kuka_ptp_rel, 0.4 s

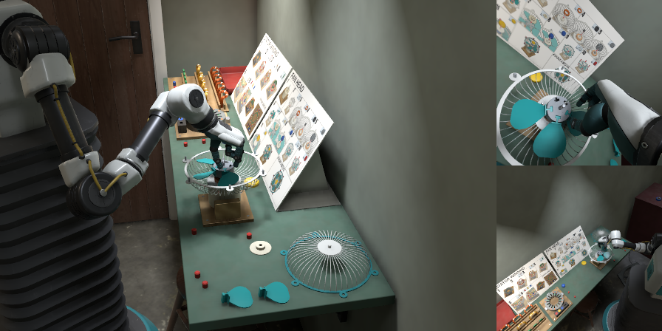R joints -8 34 131 12 -90 43, 385 -353 168, -2 2 -100, 91 -42 -3, 16, tips 15 26 124, 15 67 125, 7 45 63, -10 43 56, -22 42 51. Torso joints 439. Base. Camera -338 -1302 848, 55 67 -50, 77 -64 -1

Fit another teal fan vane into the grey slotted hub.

PTP_REL {A1 6.21, A2 16.10, A3 -12.00, A4 22.74, A5 7.10, A6 -13.00}
GRIP(16.2)
SET_index({index_x 0.1, index_y 0.9, index_z -0.1})
SET_middle({middle_x 0.0, middle_y -2.7, middle_z 6.1})
SET_ring({ring_x 0.4, ring_y -2.7, ring_z 9.1})
SET_little({little_x 0.6, little_y -2.1, little_z 5.1})
